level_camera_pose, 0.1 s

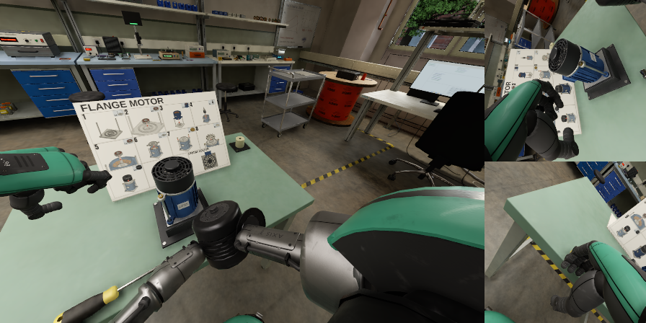R -275 461 -27, 6 100 7, -67 -1 74, 48, tips 15 15 124, 21 78 125, 4 78 125, -13 79 121, -27 81 109. L -290 271 190, -28 93 22, -63 -1 -78, 21, tips 16 -21 106, 17 -73 107, 7 -43 74, -10 -40 66, -21 -39 60. Base. Head -33 32. Camera 490, 5 63 77, 100 -8 0
R431615243506600507433499574048t500500500i500500500m500500500r500500500l500500500 L428568298472593522437499422021t500500500i500500500m500500500r500500500l500500500 B500500500 E500500

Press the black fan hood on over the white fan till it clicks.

done
